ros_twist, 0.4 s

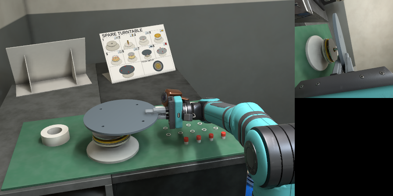R 700 42 156, 33 94 0, 0 0 100, 8. Camera -316 416 701, 86 -31 -41, -37 -93 -5

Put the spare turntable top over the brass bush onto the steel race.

twist: {linear: {x: 0.047, y: 0.055, z: -0.005}, angular: {x: 0.00, y: 0.00, z: 0.00}}
gripper: {position: 0.000}
